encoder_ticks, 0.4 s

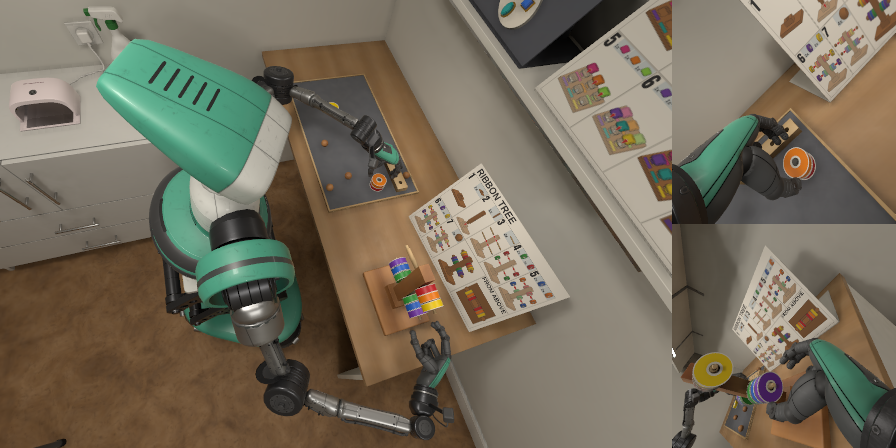R joints 10 44 26 74 124 -85 17, 466 -416 927, -2 100 4, 98 3 -20, 61, tips 15 9 124, 23 85 125, 6 85 125, -10 40 66, -22 39 59. L joints 74 46 -66 111 49 -74 50, 551 102 886, -2 -4 -100, -98 20 1, 61, tips 15 -9 124, 24 -85 125, 6 -84 125, -10 -40 66, -22 -39 60. Torso joints 202. Base. Camera 100 -411 1783, 24 37 -90, 95 -30 13
2163,2553,2342,2893,3454,1084,2241,61,15,9,124,23,85,125,6,85,125,-10,40,66,-22,39,59,2895,2567,1295,3307,2605,1201,2617,61,15,-9,124,24,-85,125,6,-84,125,-10,-40,66,-22,-39,60,202,0,0,2048

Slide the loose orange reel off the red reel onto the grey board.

2163,2553,2342,2893,3454,1084,2241,61,15,9,124,23,85,125,6,84,125,-10,40,66,-21,39,59,2898,2567,1287,3304,2591,1196,2606,61,15,-8,124,24,-85,125,6,-85,125,-10,-40,66,-21,-39,59,202,0,0,2048
